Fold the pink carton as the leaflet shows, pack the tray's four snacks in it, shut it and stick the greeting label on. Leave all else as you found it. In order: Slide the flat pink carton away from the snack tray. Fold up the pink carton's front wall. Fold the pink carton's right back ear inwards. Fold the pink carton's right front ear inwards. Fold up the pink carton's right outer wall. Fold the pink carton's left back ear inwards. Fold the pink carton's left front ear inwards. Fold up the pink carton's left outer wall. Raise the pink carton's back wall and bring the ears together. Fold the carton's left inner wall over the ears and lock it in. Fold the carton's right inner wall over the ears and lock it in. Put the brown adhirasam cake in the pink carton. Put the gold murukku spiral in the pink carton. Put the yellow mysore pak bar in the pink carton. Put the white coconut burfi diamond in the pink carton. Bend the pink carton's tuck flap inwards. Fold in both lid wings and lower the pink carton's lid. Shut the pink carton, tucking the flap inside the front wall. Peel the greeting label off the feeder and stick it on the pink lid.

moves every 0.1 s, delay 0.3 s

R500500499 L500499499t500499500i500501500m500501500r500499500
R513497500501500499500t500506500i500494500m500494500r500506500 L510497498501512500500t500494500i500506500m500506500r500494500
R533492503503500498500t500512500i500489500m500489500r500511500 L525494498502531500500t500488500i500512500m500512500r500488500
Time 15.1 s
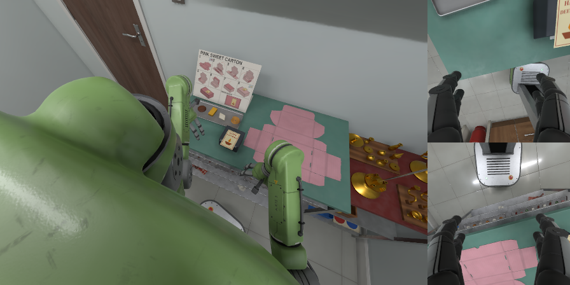C561 R545652287500600500423500563126t518426647i518574647m482574647r482426647e545615215 L468652356500600500577500437126t518574647i518426647m482426647r482574647e468617284

R548488505504500497500i500489500m500489500r500511500e503499506 L536492497503544501500t500488500i500512500m500512500r500488500
R553487506504500497500t500509499i500489499m500489499r500510499e505502512 L539491497503548501500t500491500i500511500m500511500r500489500
R552487506504500496500t500506500i500489500m500489500r500511500e507502514 L539491497503548501500t500494500i500511500m500511500r500489500
R552487506504500496500t500506500i500489500m500489500r500511500 L539491497503548501500t500495500i500511500m500511500r500489500e505497500
R551487506504500496500t500506500i500488500m500488500r500512500 L538491497503548501500t500495500i500511500m500511500r500489500e505500502
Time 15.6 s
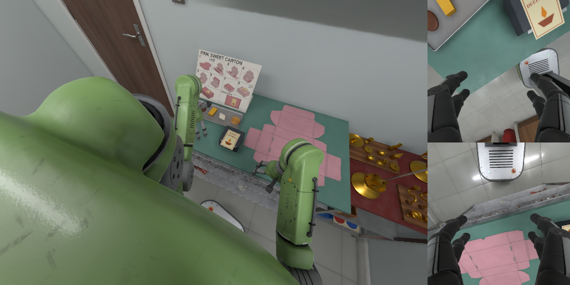C561 R562648290503600504422499563107t518438647i518561647m482561647r482439647e546615217 L480650356500600504533503406105t518561647i518439647m482439647r482561647e470615283

R551486505504500496500t500506500i500489500m500489500r500511500 L537491497503548501500t500494500i500511500m500511500r500489500e506501505
R552486505504500496500t500507500i500489500m500489500r500511500 L538491497503548501500t500493500i500511500m500511500r500489500e507500505
R552487506504500496500t500508500i500488500m500488500r500512500 L538491497504547502500t500492500i500511500m500511500r500489500e508500506
R552487506504500496500t500509500i500488500m500488500r500512500e511498511 L538491497504548502500t500491500i500512500m500512500r500488500e509501508
R551486506504500496500t500509500i500488500m500488500r500512500e522495517 L538491497504548502500t500491500i500512500m500512500r500488500e510500508
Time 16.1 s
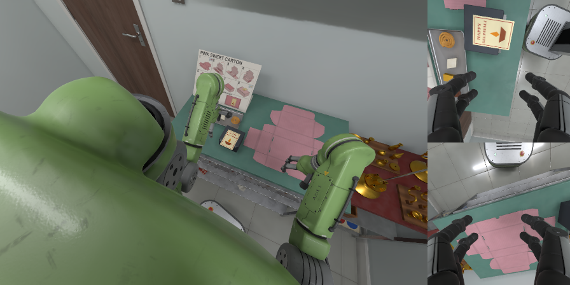C561 R592641294508599512422499563078t518449647i518543647m482543647r482457647e552613225 L502644354502600509442509419078t518551647i518457647m482457647r482543647e473614284

R539489504503500496500t500509500i500495500m500495500r500506500e514497511 L538491497504548502500t500491500i500510500m500510500r500490500e511499509
R519494502t500510500i500495500m500495500r500505500 L538491497505548502500t500490500i500505500m500505500r500495500e512498508
Rt500512500i500496500m500496500r500504500 L537491497506548503500t500488500i500504500m500504500r500496500e513496507
Rt500501499i500497499m500497499r500503499 L536491497506547503500t500499499i500503499m500503499r500497499e514497508
Rt500507499i500486497m500486497r500514497 L537491497506547503500t500494498i500513497m500513497r500487497e515496508
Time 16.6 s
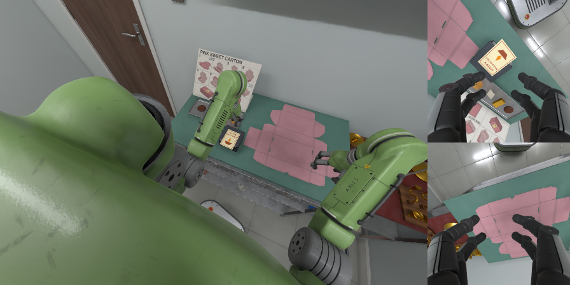C561 R610636296513598516422500563054t518462647i518532647m482532647r482468647e560610231 L520640354506599513402508484052t518538647i518470647m482470647r482530647e478612288

Rt500503500i500499500m500499500r500501500 L538491497507548502500t500497500i500501500m500501500r500499500e516497509
Rt500505499i500495499m500495499r500505499e501499501 L528493498505536501500t500494499i500505499m500505499r500495499e513500508
Rt500511498i500489497m500489497r500511497 L513496499503517500500t500489498i500509497m500509497r500491497
Rt500501501i500504501m500504501r500497501 L502498499501504500500t500499501i500496501m500496501r500504501
Rt500499501 Lt500501501
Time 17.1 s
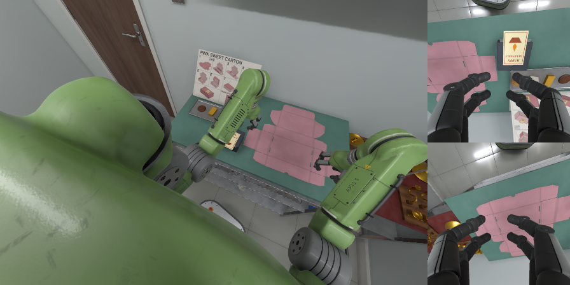C561 R610636296513598516422500563037t518471646i518524646m482524646r482476646e560610231 L540636353513598516422500562036t518529646i518477646m482477646r482523646e485610292

Ri500510502m500510502
hold
Rr500498500 Lr500502500
B500499500
B501495502
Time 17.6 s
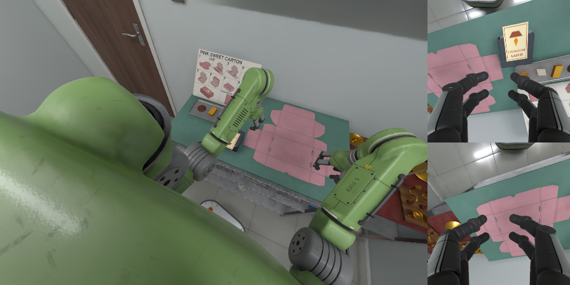C561 R610636296514598516422500563040t518472646i518528646m482528646r482473647e560610231 L540636353513598516422500563039t518528646i518473647m482473647r482527647e486611292

B504486506
B506476510
B509466514
B511458517
B513451520
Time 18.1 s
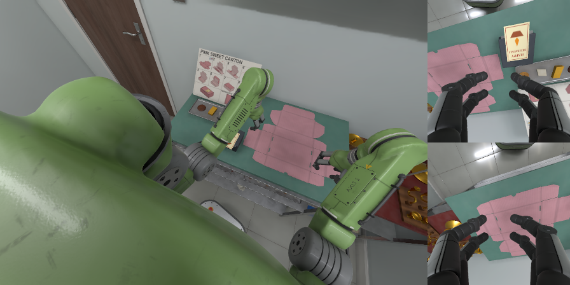C561 R611635296514598516422501563040t518472646i518528646m482528646r482472647e561610231 L541636352513598516422500563039t518528646i518473647m482473647r482528647e487611292

B515445522
B516440524
B517437526
B518435526
B518435526
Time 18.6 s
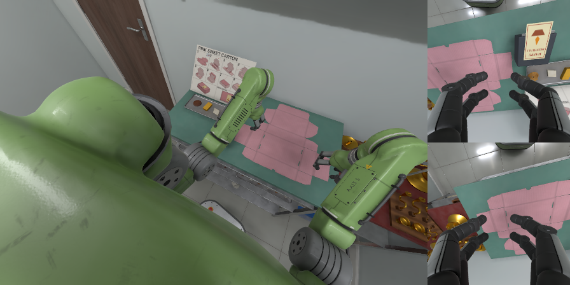C561 R610636296514598516422500563040t518472646i518528646m482528646r482472647e558610232 L540636353513598516422500563039t518528646i518473647m482473647r482528647e484611294

B517436526
B516439525
B515443523
B514449521
B512456518
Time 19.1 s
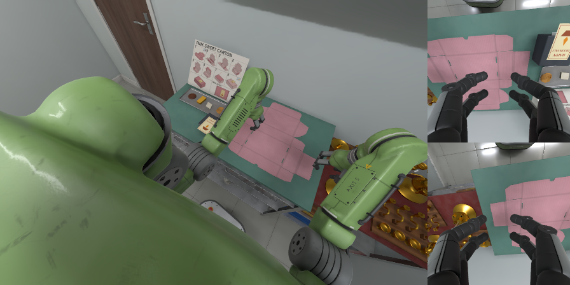C561 R609636296513598516422500563040t518472646i518528646m482528646r482472647e560610232 L540636353513598516422500563039t518528646i518473647m482473647r482528647e485611293

B510464515
B507473511
B504483507
B502492503
hold
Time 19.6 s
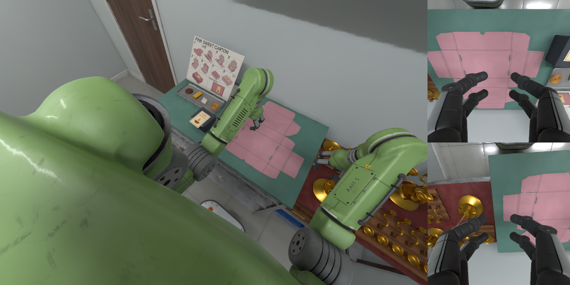C561 R609636296513598516422500563040t518472646i518528646m482528646r482472647e558610232 L539636353513598516422500563039t518528646i518473647m482473647r482528647e483611293

hold
hold
hold
hold
hold
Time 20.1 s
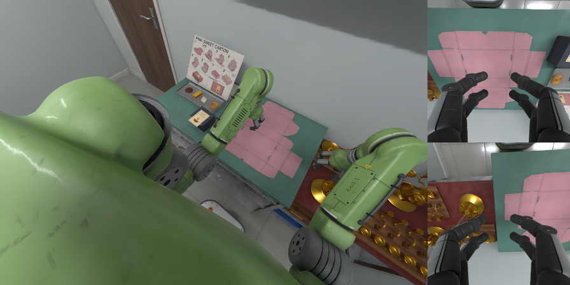C561 R610636296514598516422501563040t518472646i518528646m482528646r482472647e561610231 L540636353513598516422500563039t518528646i518473647m482473647r482528647e487611292

hold
hold
hold
R499501500 L499501500
R500507499e501508501 L500507499e501508501
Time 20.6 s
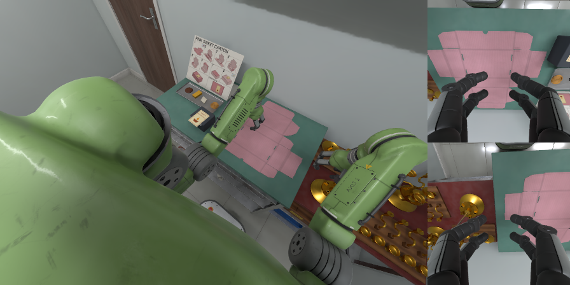C561 R610636296513598516422500563040t518472646i518528646m482528646r482472647e560610231 L540636353513598516422500563039t518528646i518473647m482473647r482528647e486611292

R500516499e500516500 L500516499e500516500
R499524499e500523500 L499523499e500523500
R499527499e500525500 L499526499e500525500
R499526499e500526500 L499525499e500526500
R499522499e501523501 L499522499e501523501
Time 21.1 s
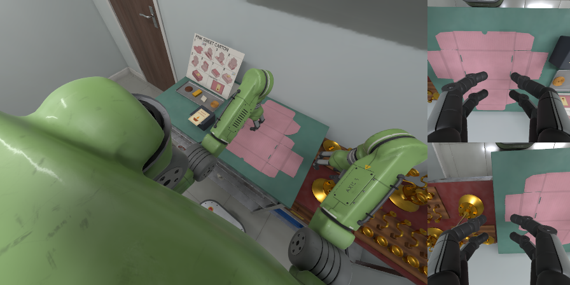C561 R610637296513598516422500563040t518472646i518528646m482528646r482472647e560611231 L540637353513598516422500563039t518528646i518473647m482473647r482528647e486611292

R499516499e501519502 L500516499e501519501
Re501510502 L500508499e502511502
R500501499 Le501504502
hold
hold
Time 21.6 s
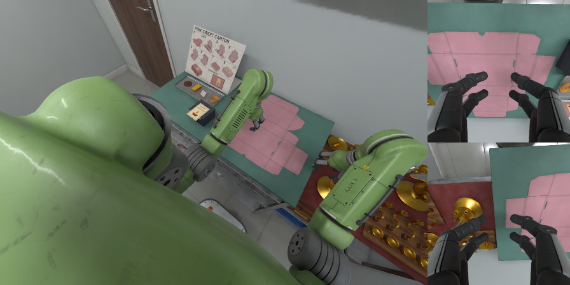C561 R610636296513598516422500563040t518472646i518528646m482528646r482472647e560611231 L540636353513598516422500563039t518528646i518473647m482473647r482528647e486612292

hold
R501508520500500501500 L499508520498500500500
R502516540501499503500 L499516541497500499500
R503520552501499504500 L499520553496500499500
R504520553501499504500 L500521553497499499500
R503518551502499503500 L499519551497499498500
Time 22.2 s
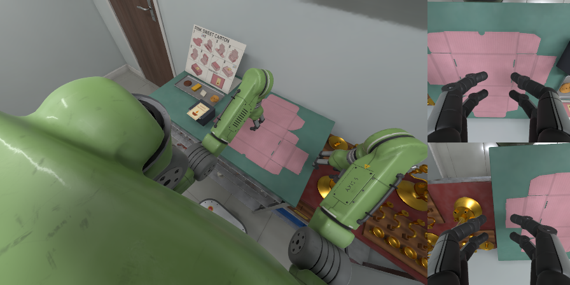C560 R610638302512598516422499563040t518472646i518528646m482528646r482472647e564612238 L540638358513598514422501563039t518528646i518473647m482473647r482528647e489612299

R502517549502499503500 L498518549497500498500
R501518549502499503500 L497517549498500498500
R502519549502499503500 L498518550498499498500
R503522549503499503500 L500522550497499498500
R505526547503499503500 L501526547497499498500
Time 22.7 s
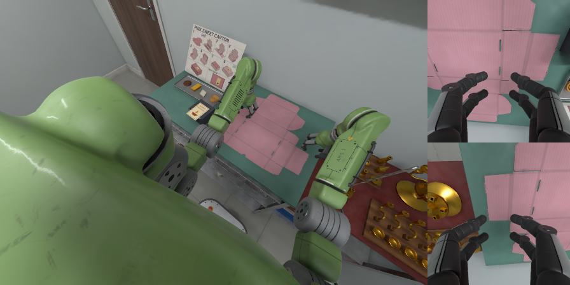C561 R612649327505599516421494562040t518472646i518528646m482528646r482472647e571610256 L540649384514599506422507563039t518528646i518473647m482473647r482528647e494610318

R507534537503499503500 L504534537498499498500
R507538525503499503500 L506538526499499498500
R504526511 L504526512
R502509503 L501508503501500499500
R500500498
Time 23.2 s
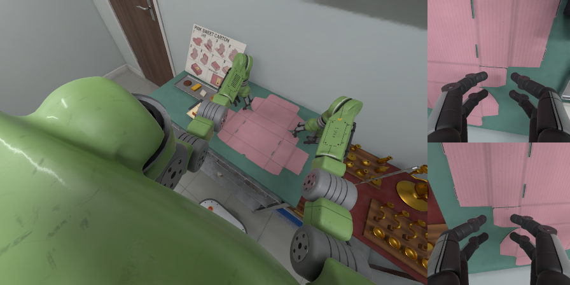C561 R614664350498598517421488560040t518472646i518528646m482528646r482472647e578603271 L541664406516599499422513561039t518528646i518473647m482473647r482528647e498601337

hold
hold
hold
R500500498 L500499498
hold
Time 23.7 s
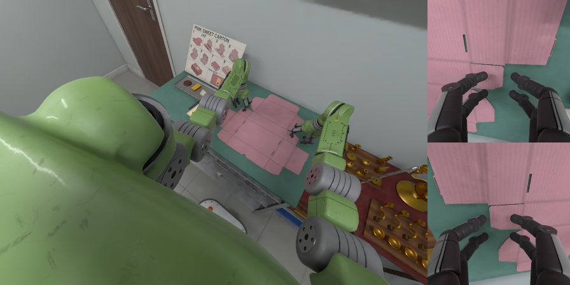C561 R615668352498598519421486560040t518472646i518528646m482528646r482472647e579603272 L541669409517598500422514561039t518528646i518473647m482473647r482528647e498600339

R499499497 L500498497
hold
hold
hold
R500500498 L500500498
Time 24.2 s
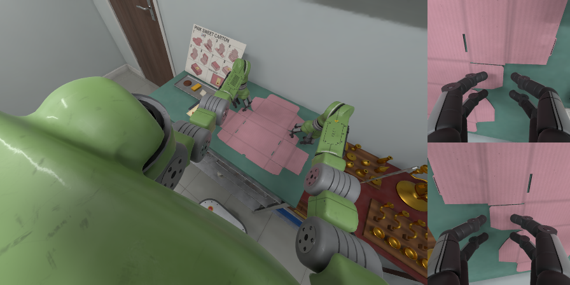C561 R615669352498598519421486560040t518472646i518528646m482528646r482472647e579603272 L542669408517598500422514561039t518528646i518473647m482473647r482528647e498601338

R500503498 L500501497
R500504497 L501501497
R500505497 L501501497
R500504498 L501502497
R500504498 L502503497
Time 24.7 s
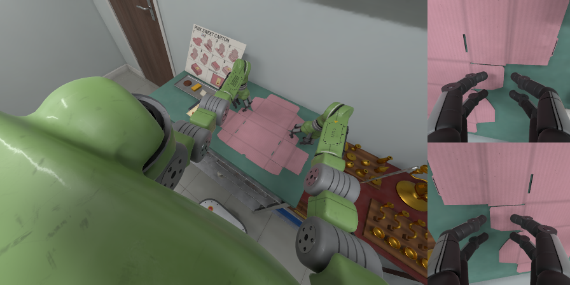C561 R615670352498598519421486560040t518472646i518528646m482528646r482472647e579604272 L542669408517598500422514561039t518528646i518473647m482473647r482528647e498601338

R500503498 L502504497
R500504498 L500504497
R500504498 L499504498
R500504498 L499503498
R499503498 L500503498
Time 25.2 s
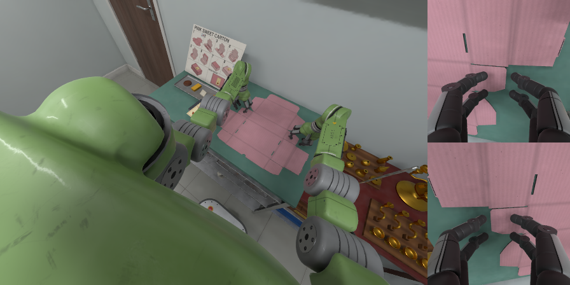C561 R615672352497598519421486560040t518472646i518528646m482528646r482472647e579604272 L543672408517598499422514561039t518528646i518473647m482473647r482528647e499601338

R499504498 L500503498
R499506498 L500503498
R499499498t500500501 L500498498
hold
Rt500499501 L500498499
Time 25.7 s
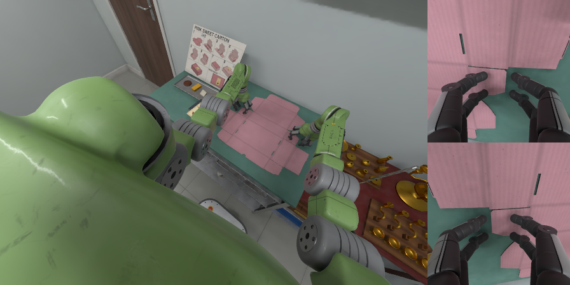C561 R616674352498598519421487560039t518473646i518528646m482528646r482472647e580604273 L543674408517598500422514561039t518528646i518473647m482473647r482528647e499601339

hold
hold
hold
R496501498 L501500494
R492502498 L502502490
R491502495500500501500 L501502488
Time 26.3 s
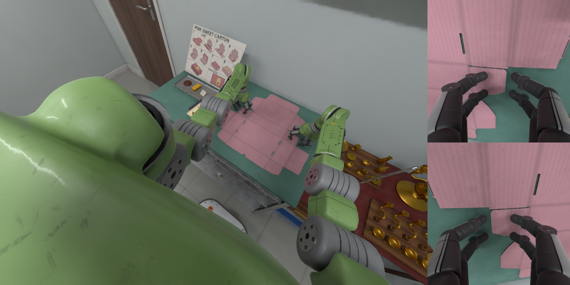C561 R615673352498598519421487560040t518472647i518528646m482528646r482472647e579604272 L543673408517598500422514561039t518528646i518473647m482473647r482528647e499602338

R493502492 L499501488
R495502491 L499501489
R496502490 L499501489
R497502488500500501500 L499501487499500500500t500500501
R498502485500500502500 L499501484
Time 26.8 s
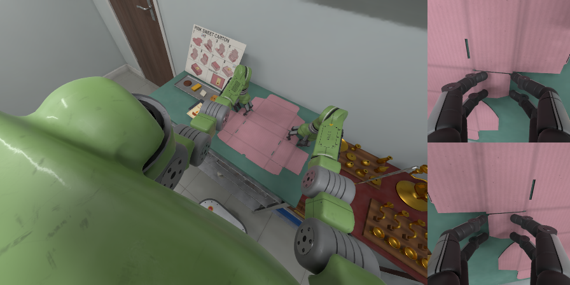C561 R612673350497598519421486560039t518473647i518528646m482528646r482472647e577607270 L543674404517598500422514561039t518528646i518473647m482473647r482528647e498606334

R498502484 L499501483498500500500
R498502483499500502500t501497500 L499501482
R498502481 L499502481498500500500
R499502479499500502500 L499502480
R499502478t500497501 L499502479498501500500
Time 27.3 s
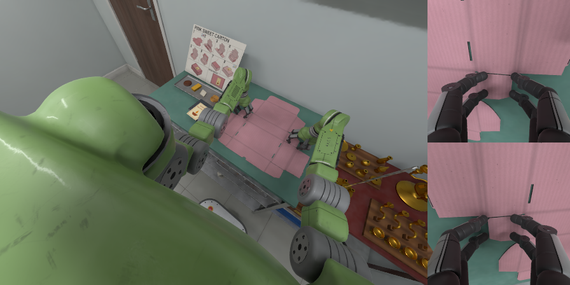C561 R611674345496598519421485560038t518474646i518528646m482528646r482472647e576612265 L543673398517599499422514561040t518528647i518473647m482473647r482528647e497611329

R499501478499500502500 L499502478498501500500t501500500
R498501476499500502500t500496501 L499502475497500500500
R499502474499500502500 L498502473497500500500
R498502472499500502500t500497501 L498502472
R498502472499500503500 L498501472498500500500
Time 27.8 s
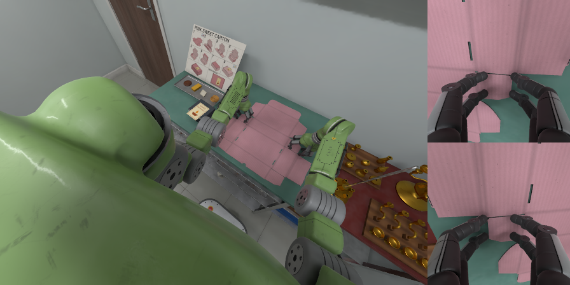C561 R611674335493598517421484560040t519472646i518528646m482528646r482472647e574618257 L542674389517599497422515561039t518528647i518473647m482473647r482528647e495616322

R498502472499500503500 L498501472497500500500
R499502472 L499501473497501500500
R498502472499500502500 L499502473497501500500
R498502472498500503500 L498502473
R498502472 L498501472497500500500
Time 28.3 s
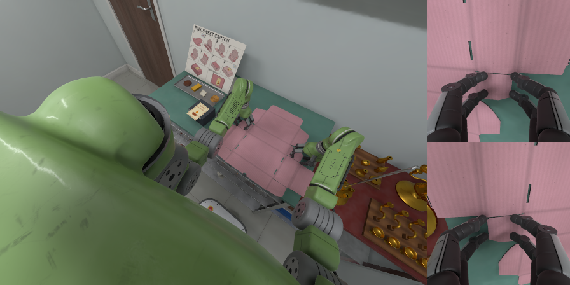C561 R610674322490598516422482560040t518472646i518528646m482528646r482472647e572622248 L542674375517598494422517561039t519528647i518473647m482473647r482528647e492622312

R499502472499500502500 L498501472t499500500
R498502472499500503500 L499501473497500500500
R498502473499500503500 L499501474
R498502478499500502500 L499501478498501500500
R499502482 L499501483
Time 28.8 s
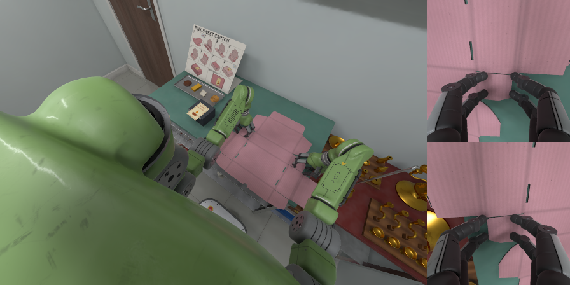C561 R609674308487598515423481560040t518472647i518528646m482528646r482472647e569625239 L541674362517598491423519561039t518528647i518473647m482473647r482528647e488625303

R499502485499500501500 L499501486498500500500
R499502486499500502500 L499501487t501501500
R499502491 L499501491
R499502495
hold
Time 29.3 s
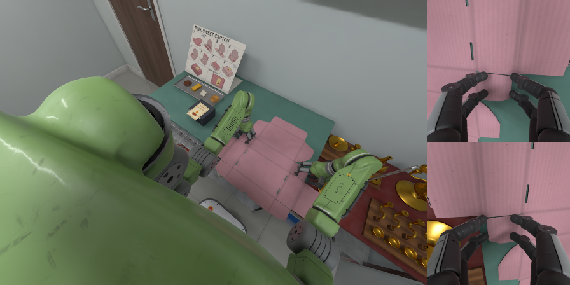C561 R609674299484598513423480561040t518472646i518528646m482528646r482472647e567626234 L541674353516598488423520561039t518528647i518473647m482473647r482528647e486627298

L500501499
Rt501496501 Lt500501500
R500502500 L501501500 B499500500
R501502501r500499500 L502501501 B497500500
R502502502 L503501503 B495500500
R503502503 L504501504 B494499501
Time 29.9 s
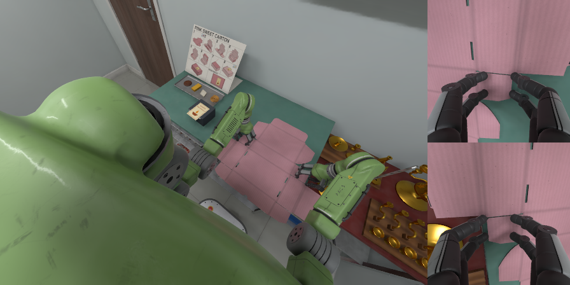C561 R609674298483598513423479561040t519472646i518528646m482528646r482472647e567626234 L541674352516598488423520560039t519528646i518473647m482473647r482528646e486627298

R504502505t500496501 L505501506 B492499501
R506502507 L506501507500501500500 B490499501
R507502508 L507501508t500501501 B488499501
R507502509 L508501510 B487499501
R508502509 L509501511 B486499501
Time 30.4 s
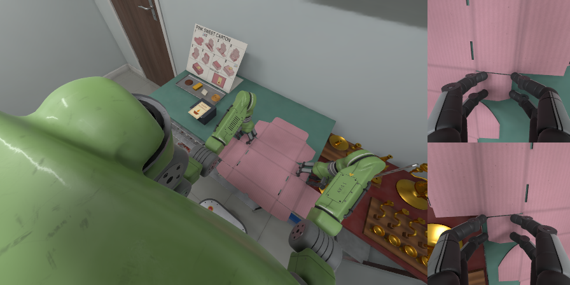C561 R611674301483598513423479561040t519472646i518528646m482528646r482472646e570625237 L543674355516598488423520561039t519528646i518473647m482473647r482528646e489626301

R509502510t499496501 L509501511 B485498501
R509502511500501500500 L510501512 B484498501
R510502511 L511501512 B483498501
R510502511 L511501512 B483499501
R510501511t500495502r500499501 L510501512 B483499501
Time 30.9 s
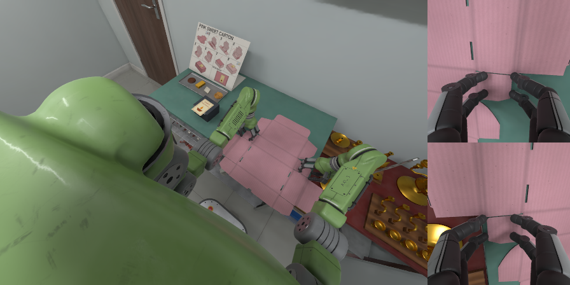C561 R615674306483598512424479561040t518472646i518528646m482528646r482472646e574623242 L548674361516598487424520561039t519528647i518473647m482473647r482528647e493624307

R510501511 L510501512 B483499501
R510502511 L510501512 B484498502
R509502510 L510501511500501500500 B484498502
R509502510501501500500 L509501511 B485498501
R509502509 L508501510 B486499501
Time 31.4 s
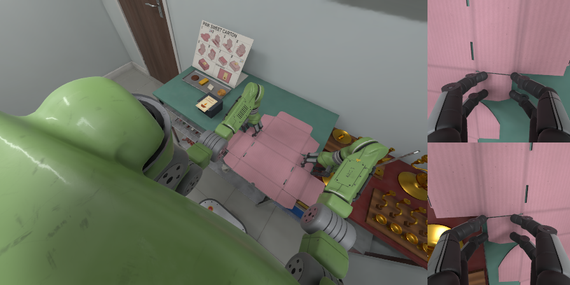C561 R621674313483598512424479561040t518472647i518528646m482528646r482472647e579619248 L553674367516598487424520561039t518528647i518473647m482473647r482528647e498620313

R507502507t501496500 L507501508 B488499501
R507503507 L507501508 B489499501
R505503506r500500499 L506501507t500502501 B490499500
R505502504 L505501505 B492499500
R503502503 L504501504500500499500 B494500500
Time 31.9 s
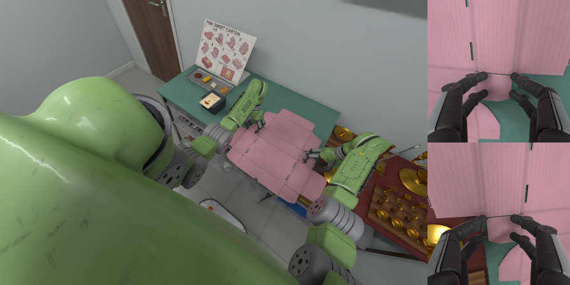C561 R625674318483598513424479562041t518471647i518528646m482528646r482472647e583616253 L557674373515598487424520562039t518528647i518473647m482473647r482528647e502616319

R502501502 B496500501
Rt499500500i500499500m500499500r500500501 L501501501 B497500501
R500501500t500506499i500494499m500494499r500506500 Lt499501500
Rt500510498i500489498m500489498r500511498
Lt500502500
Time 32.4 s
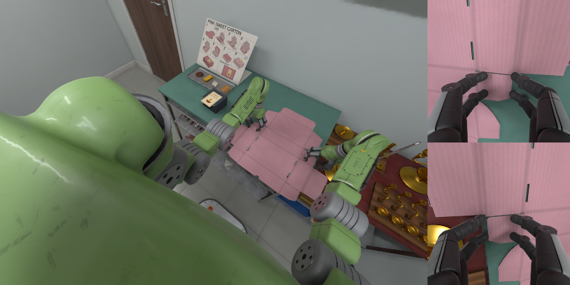C561 R626674320484598513424479562043t519469647i518528646m482528646r482472646e585614254 L559674375516598487424520562039t518528647i518473647m482473647r482528647e503614321

Rt500505499i500495499m500495499r500505499 Lt500502500
Rt500498501i500508502m500508502r500492502
Rr500490502 Lt500501500
Rr500489502
Rt499498500r500493501
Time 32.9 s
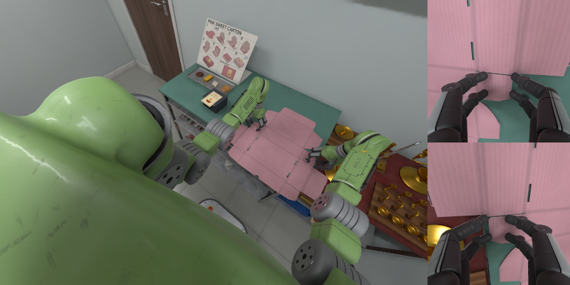C561 R627674320484598513424479562030t519474646i518520645m482520645r482479645e584614254 L559674375516598487424520562040t518529647i518473647m482473647r482528647e503614321

hold
Rt499500499r500495501
R499496499499500499500 L500496499t501504501i500497500m500497500r500503500
R498478499497501495500t500501500 L500479498502500502500t501511501i500491500m500491500r500510500
R494460498494503491500r500498501 L502461495503500503500t501516500i500486500m500486500r500515500
R479459491493503489500r500502500 L509460481504500504500t500517500i500482500m500482500r500517500
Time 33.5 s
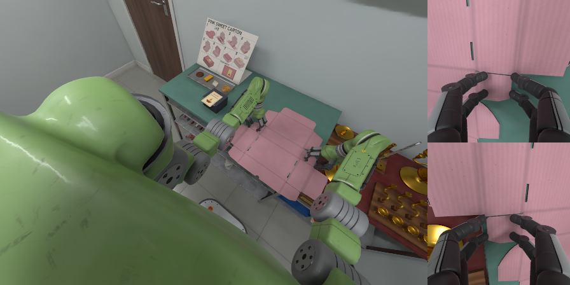C561 R626674320484598513424479562041t518471647i518528647m482528647r482472646e584614254 L559674375516598487424521562040t518528646i518473647m482472647r482528647e503614321

R463472482494503488500t501501500r500504499 L517473466504500505500t500511500r500513500
R453488477496503487500 L523490456504501505500t499505500
R451498475497503487500 L525500454503501505500
R450505475499502487500 L525508454503500505500
R450506476500501487500 L524513457503500504500
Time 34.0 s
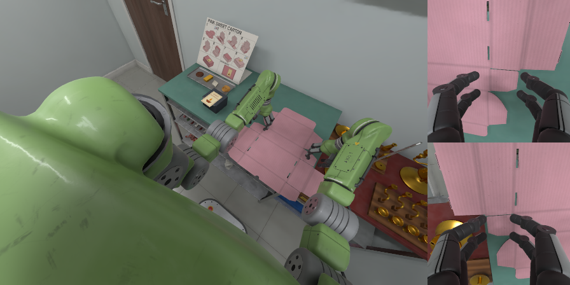C561 R614659313504600505426500567040t518472647i518528647m482528647r482471647e570617248 L566660363509599494423511563079t519548647i518453647m482453647r482547647e507612313

R450506476502501487500 L518526466503500504500
R450505475504501487500 L512534477503500504500
R449506475506500488500 L505530489
R450506475508499489500 L501519496
R450506474510498490500 L499513500
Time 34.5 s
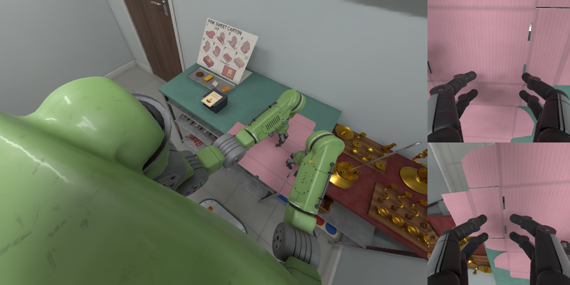C561 R590662301528596508430515569039t519472647i518528647m482528647r482472646e550628228 L576670345500600499423500563080t518548647i518452647m482452647r482548647e512618303

R451506474511498490500 L499513500
R452509475512497492500e508504448 L498514500i500499500
R455515477513496493500e518501452
R464527482514495495500 Lm500498500r500499501e498502498
R475540489515494496500 Lt501499500i500498501
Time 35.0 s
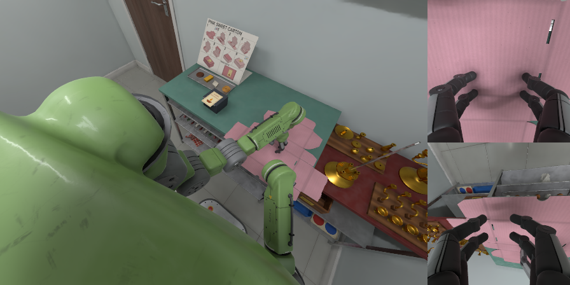C560 R568664291544587523431516570039t519472647i518528647m482528647r482472646e547634201 L578675345501600500423501564079t518548647i518453646m482453647r482549646e514620304

R489549496516493498500
R501549504515493500500 Li500497501m500497500r500498501
R514535517510495501500
R522515527
R516491522 Lm500497500
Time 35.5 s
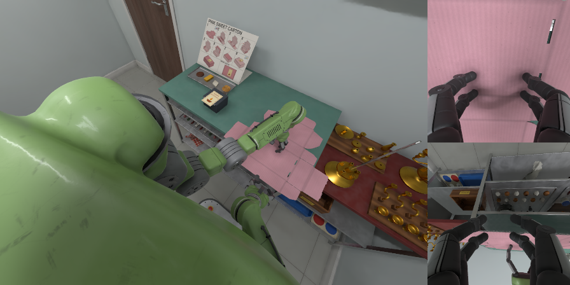C560 R555680285548573548425505566039t519472647i518528647m482528647r482472646e558636184 L578674345501600500423500564079t519548647i518453646m482453646r482549646e513618303

R506473509500499501500 Li500496501m500497500
R502467503498499502500 Lr500498502
R504468504496500504500 Lm500497501r500498502
R507470509495500504500 Lt499499500m500499501
R510472514494500504500 Lm500501500r500497501
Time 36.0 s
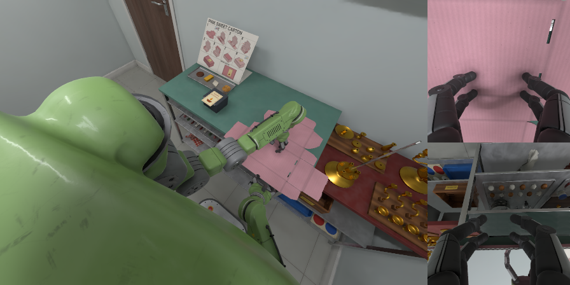C560 R561680292545571554423500564039t519472647i518528647m482528647r482472646e553637184 L578674345501600500423500564079t519548647i518453646m482452646r482549646e514618303

R513475519494500504500 Li500497502m500503500r500497501
R516479522494500504500
R518485524494500504500r500500501 Li500497502
R519491524495500505500
R519497524494500505500m500501499 Lt500501500
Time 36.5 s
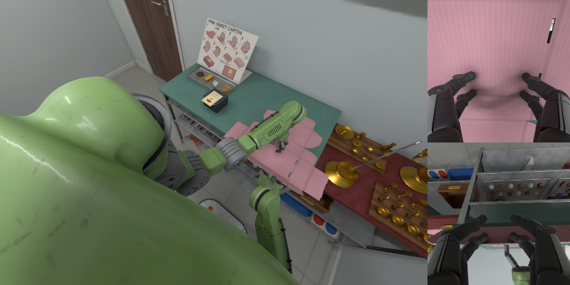C560 R565667297539579547423500564039t519472647i518528647m482528647r482472646e547637195 L578674346501600500422500563079t518548647i518452646m482451647r482548647e514618304

R519502523493501506500
R518507521493501506500r500500499
R515510518494500506500m500501500
R510507512496500503500
R505503506498500501500m500501501
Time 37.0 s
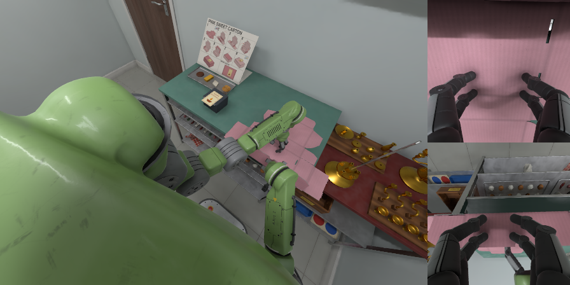C560 R574666308530588536423500564039t519472647i518528647m482528646r482472647e546636214 L578674346501600500422501563080t518548647i518452647m482452647r482548647e514618303

Li500497501
hold
R502500501500500500500r500500501
R497493494500499500500m500502502
R491485485
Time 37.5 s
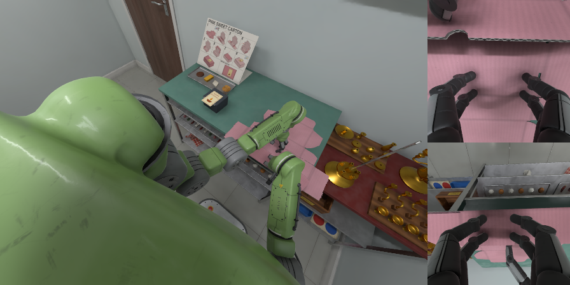C560 R575668310527591533423500564039t519472647i518528647m482527646r482472646e547636218 L578674346501600501422501563080t518548647i518452647m482452647r482548647e514618304

R483482476499499501500
R481482471498500502500t500497500i500503500m500503500r500498500
R499479470498500504500t500492500i500508500m500509500r500492500
R522475473498499506500t500488500i500512500m500514499r500488500e497487491 L498512499i500497500
R539474480498499508500m500510499e498486503 L498504499e499503499
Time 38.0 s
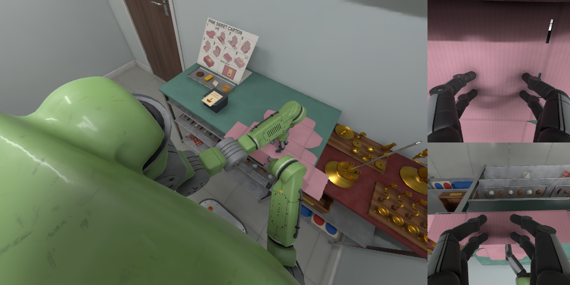C560 R570661302526591533422500562039t519472647i518528647m482529648r482472647e545634210 L578674345501600500422501563080t518548647i518452647m482452647r482548647e514618303

R546478489499499508500m500505499 L498495499
R548489503499499508500 L498494499
R547497515499499507500 L497494496501501499500t500498500i500502500m500502500r500498500
R545503524499499507500i500501500 L487497479504500497500t500492500i500508500m500508500r500494499
R543506528499499507500 L477497461508500494500t500490500i500511500m500510500r500497499
